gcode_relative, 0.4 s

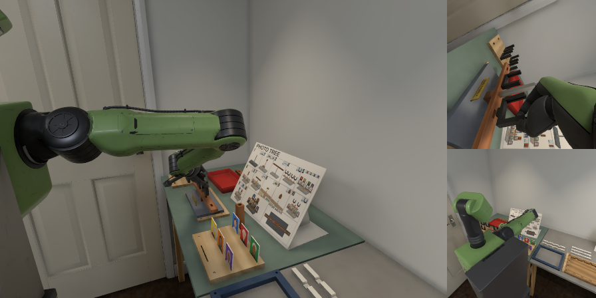R 435 -478 141, 16 -57 -80, 98 0 20, 0, tips 11 39 124, 16 55 126, 6 43 67, -10 37 59. Base. Camera -485 -393 558, 94 -17 -28, -19 -98 -3

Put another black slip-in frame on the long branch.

G91 G1 X-1.0 Y-0.8 Z-2.7 A0.4 B0.2 C0.0 S0.0
